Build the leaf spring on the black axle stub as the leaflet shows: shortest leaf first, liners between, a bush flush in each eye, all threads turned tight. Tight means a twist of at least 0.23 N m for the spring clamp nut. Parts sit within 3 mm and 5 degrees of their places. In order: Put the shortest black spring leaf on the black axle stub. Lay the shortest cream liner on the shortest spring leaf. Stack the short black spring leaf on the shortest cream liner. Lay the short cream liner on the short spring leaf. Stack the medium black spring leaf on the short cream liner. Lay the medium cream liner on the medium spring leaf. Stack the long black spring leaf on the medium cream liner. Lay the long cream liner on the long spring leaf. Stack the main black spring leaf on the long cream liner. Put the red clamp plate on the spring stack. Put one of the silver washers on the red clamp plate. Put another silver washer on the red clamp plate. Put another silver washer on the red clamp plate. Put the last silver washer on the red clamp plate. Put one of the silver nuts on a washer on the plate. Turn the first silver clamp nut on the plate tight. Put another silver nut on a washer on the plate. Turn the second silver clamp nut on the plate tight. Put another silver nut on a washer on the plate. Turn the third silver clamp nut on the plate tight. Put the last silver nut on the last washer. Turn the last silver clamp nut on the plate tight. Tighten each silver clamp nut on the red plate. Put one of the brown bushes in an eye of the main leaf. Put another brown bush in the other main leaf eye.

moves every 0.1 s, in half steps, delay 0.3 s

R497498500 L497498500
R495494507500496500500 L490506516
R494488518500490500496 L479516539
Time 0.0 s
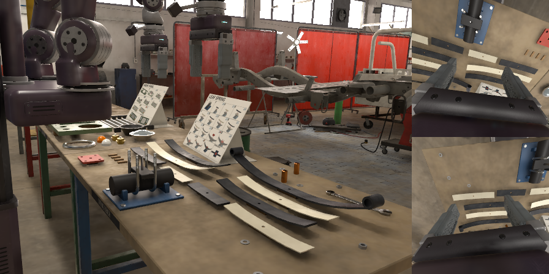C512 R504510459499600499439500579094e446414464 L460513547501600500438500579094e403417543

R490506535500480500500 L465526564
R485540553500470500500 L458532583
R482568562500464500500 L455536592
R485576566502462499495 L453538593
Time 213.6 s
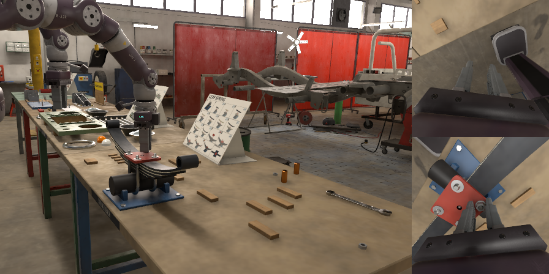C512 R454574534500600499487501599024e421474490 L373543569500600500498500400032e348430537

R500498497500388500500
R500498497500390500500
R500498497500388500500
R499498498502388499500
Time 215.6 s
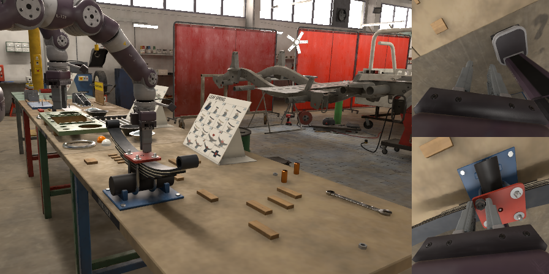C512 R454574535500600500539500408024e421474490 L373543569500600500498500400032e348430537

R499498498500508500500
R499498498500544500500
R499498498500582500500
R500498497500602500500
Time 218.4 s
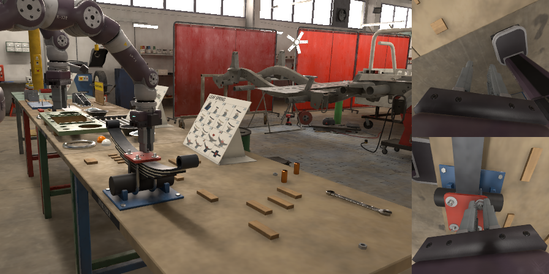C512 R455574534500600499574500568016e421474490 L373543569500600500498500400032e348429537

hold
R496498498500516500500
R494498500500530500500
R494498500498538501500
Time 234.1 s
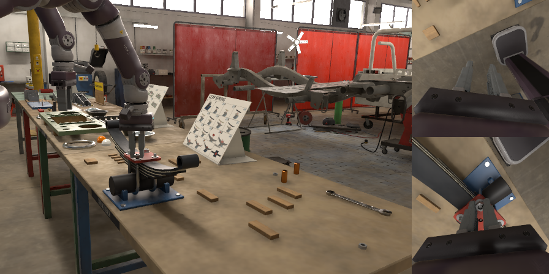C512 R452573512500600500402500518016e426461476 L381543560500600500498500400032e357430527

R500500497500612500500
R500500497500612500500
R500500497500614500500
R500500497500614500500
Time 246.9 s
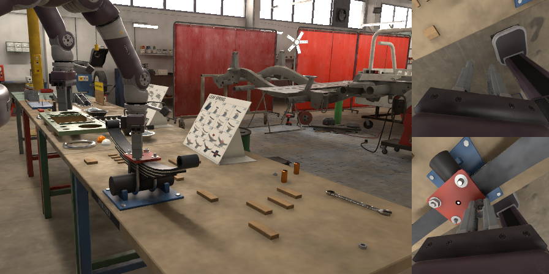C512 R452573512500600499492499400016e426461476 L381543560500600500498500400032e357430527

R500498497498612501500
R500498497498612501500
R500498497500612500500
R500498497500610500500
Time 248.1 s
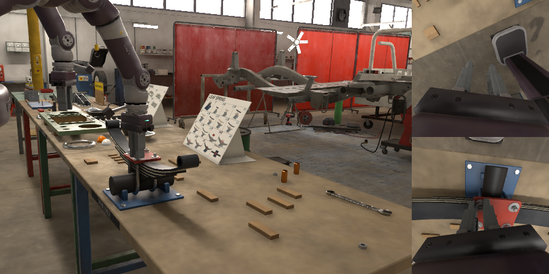C512 R451573512499600499441500581016e426461476 L381543560500600500498500400032e357430527

R500498497500612500500
R500498497500612500500
R500498497500612500500
R500498497499612498500
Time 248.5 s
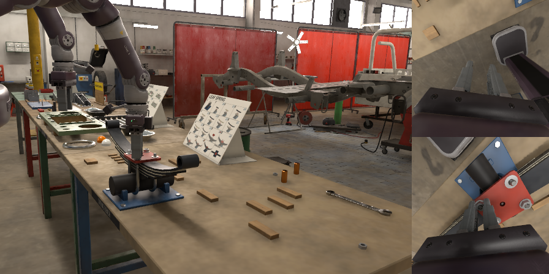C512 R451573512499600499506501600016e426461476 L381543560500600500498500400032e357430527

R502498496499612498500
R502498496500612500500
R500498497500612500500
R500498497500604500500
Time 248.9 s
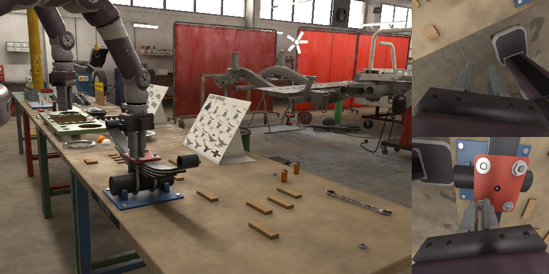C512 R451573512500600499577501564016e426461476 L381543560500600500498500400032e357430527

R500498497499566498500
R500498497499526498500
hold
hold
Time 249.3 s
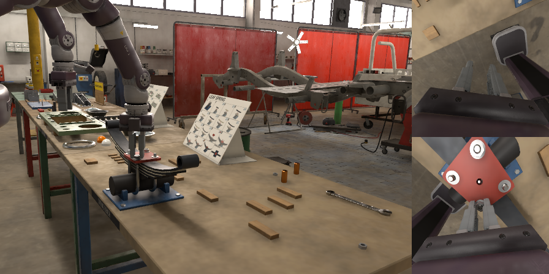C512 R452573512499600499600501494016e426461476 L381543560500600500498500400032e357430527

R500498497500500500510
R500498497500500500508
hold
hold
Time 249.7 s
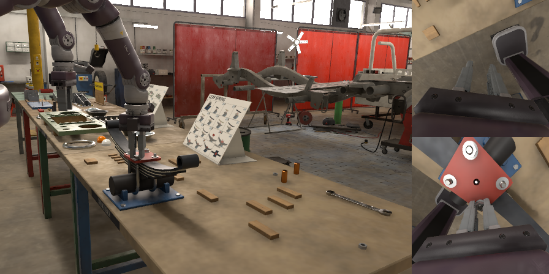C512 R452573512499600499599500489018e426461476 L381543560500600500498500400032e357430527

R499498496500492500500
R499498496502454499500
R499498498502414499500
R499498498500394500500
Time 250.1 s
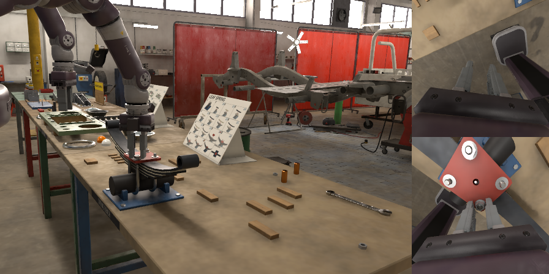C512 R452573512499600499600500491024e426461476 L381543560500600500498500400032e357430527

R497500497498388501500
R499500496500388500500
R500498497501388502500
R500498497501388502500
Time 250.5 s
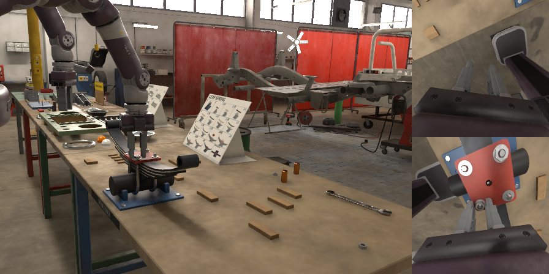C512 R452573512500600499582501557024e426461477 L381543559500600500498500400032e357430527

R499498498500388500500
R499498498500388500500
R499498498500388500500
R500498497500388500500
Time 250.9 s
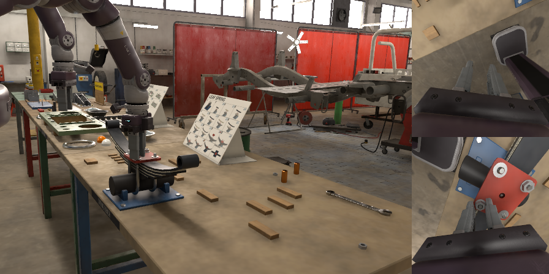C512 R452574512500600499516501599024e426461476 L381543559500600500498500400032e357430527

R500498497501390502500
R499498496501388502500
R497498497500388500500
R499498498502388499500
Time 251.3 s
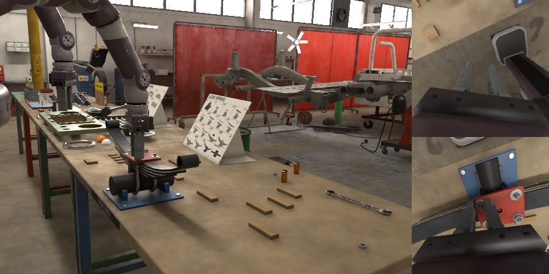C512 R452573512500600499440500580024e426461476 L381543560500600500498500400032e357430527

R499498498500388500500
R500500497500388500500
R500498497500388500500
R500498497500388500500
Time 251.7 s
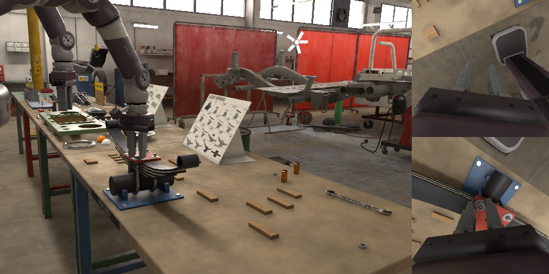C512 R452573512500600499401500512024e426461476 L381543560500600500498500400032e357430527

R499498498502388499500
R497498497502390499500
R497498497500388500500
R500498497500388500500
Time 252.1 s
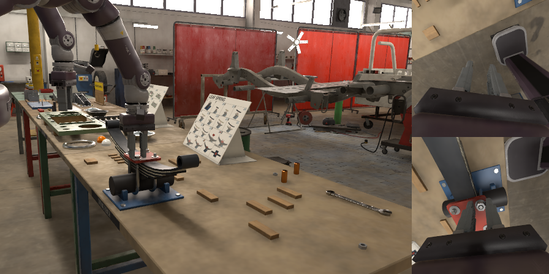C512 R452574512500600499423499437024e426461476 L381543560500600500498500400032e357430527

R500498497501388502500
R500498497501390502500
R499498498500398500500
R499498498502432499500
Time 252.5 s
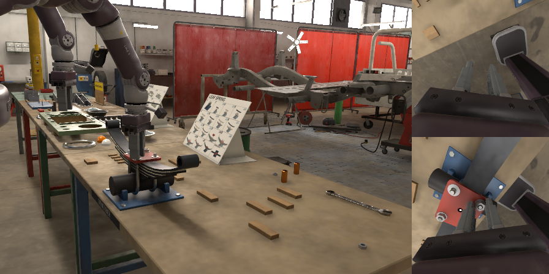C512 R452573511500600499493499400024e426461476 L381543560500600500498500400032e357430527

hold
R500498497500496500500
R500498497500500500476
hold
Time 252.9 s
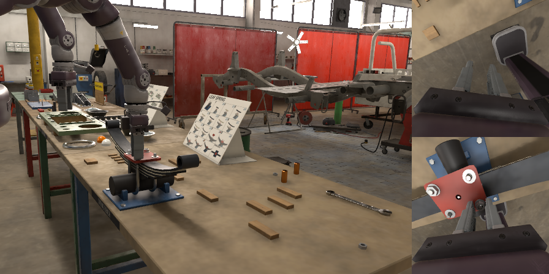C512 R452573512500600499541500409024e426461476 L381543560500600500498500400032e357430527

hold
hold
R499500496500508500500
R499500496500546500500
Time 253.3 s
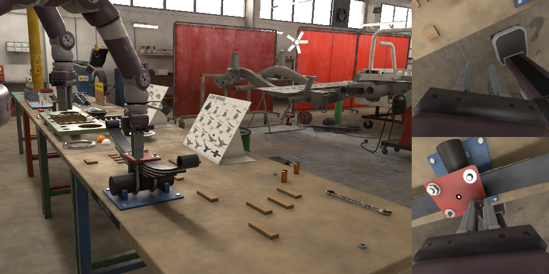C512 R452573512500600499541499409016e426461476 L381543560500600500498500400032e357430527

R499500496500586500500
R499500496500606500500
R499500496500610500500
R500500497498612501500
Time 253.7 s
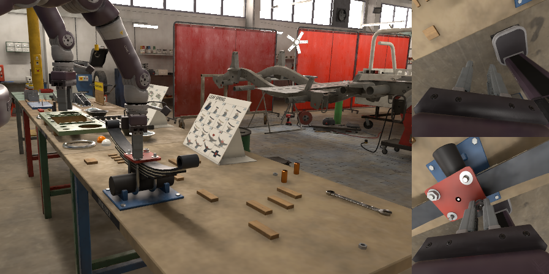C512 R452573512500600500511500401016e426461476 L381543560500600500498500400032e357430527

R499500498498612501500
R499500498500610500500
R499500498500612500500
R500500497500612500500
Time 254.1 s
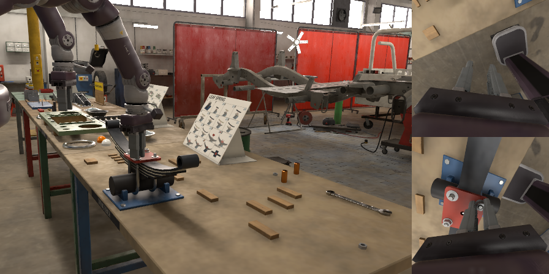C512 R452573512500600499436499423016e426461476 L381543559500600500498500400032e357430527

R500500497500612500500
R500500497498612501500
R500500497498612501500
R502500499500612500500
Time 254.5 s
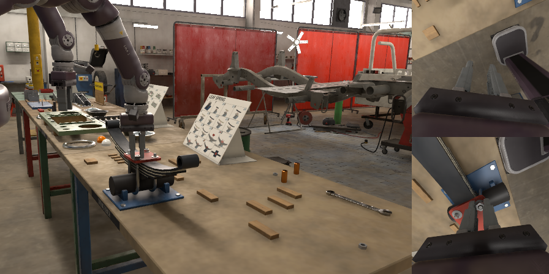C512 R452573511500600500400500493016e426461476 L381543560500600500498500400032e357430527

R502500499500612500500
R502500499500612500500
R502500499500614500500
R502500499499612498500
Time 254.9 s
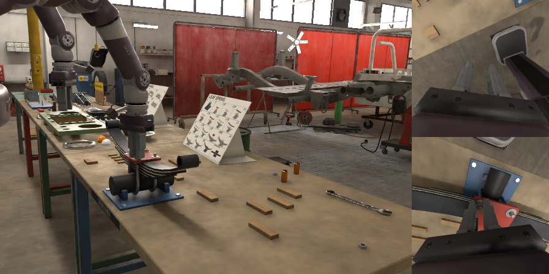C512 R451574511499600499425500566016e426462476 L381543560500600500498500400032e357430527

R502500499499610498500
R503500497500612500500
R502500496502612499500
R502500496502612499500
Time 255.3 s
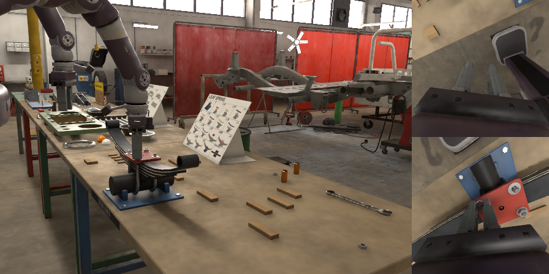C512 R451574512499600499497501600016e426462476 L381543560500600500498500400032e357430527

R502500496499612498500
R502500496499612498500
R502500496499612498500
R502500496500612500500
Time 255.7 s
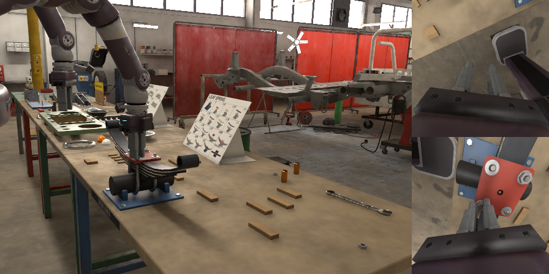C512 R451574512499600499570501572016e426462476 L381543560500600500498500400032e357430527

R502500496500604500500
R502500496499568498500
R502500496499526498500
hold
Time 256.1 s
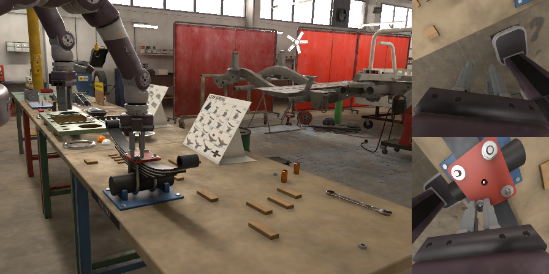C512 R451574512499600499600501510016e426462476 L381543560500600500498500400032e357430527

hold
R500500494500500500510
R500500494500500500508
R500498497
hold
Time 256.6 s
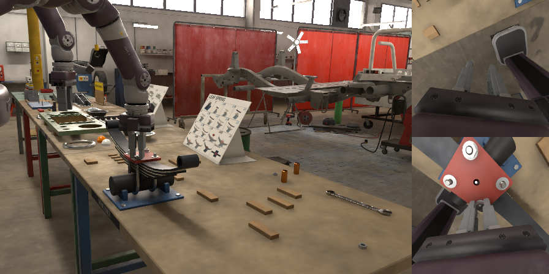C512 R452574512499600499599500489016e426462476 L381543560500600500498500400032e357430527

R499498498502474499500
R497498497502432499500
R499498498500400500500
R500498497500390500500
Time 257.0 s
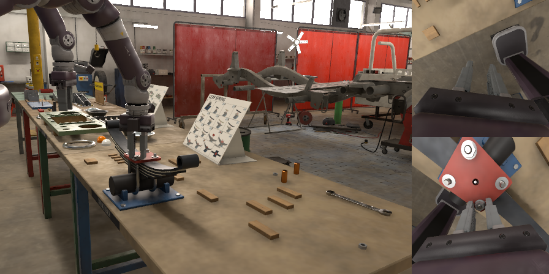C512 R452574512499600499600501490024e426462476 L381543559500600500498500400032e357430527

R500498497500388500500
R500498497500388500500
R499498498500388500500
R497498497501390502500
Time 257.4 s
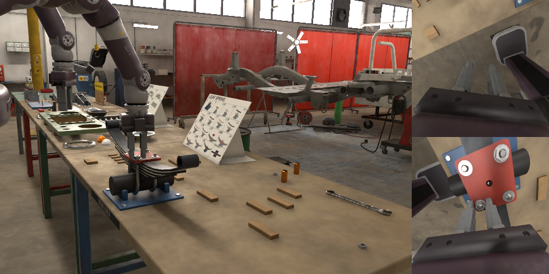C512 R452574512500600499588501548024e426462476 L381543559500600500498500400032e357430527

R497498497501388502500
R500500497500388500500
R500500497500388500500
R499498498500388500500
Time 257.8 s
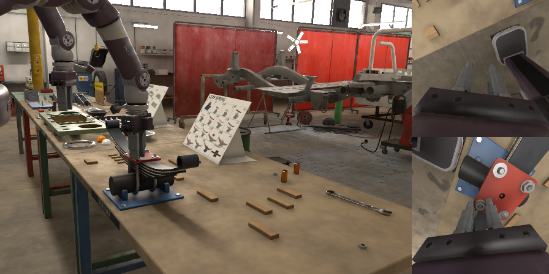C512 R452574512500600499526501597024e426462476 L381543560500600500498500400032e357430527

R499498498500388500500
R499498498500388500500
R500498497500388500500
R500498497501388502500
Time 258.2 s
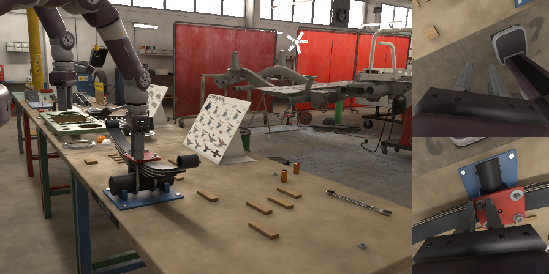C512 R452574512500600499440501580024e426462476 L381543560500600500498500400032e357430527

R499498496501388502500
R497498497500390500500
R499498498502388499500
R499498498502388499500
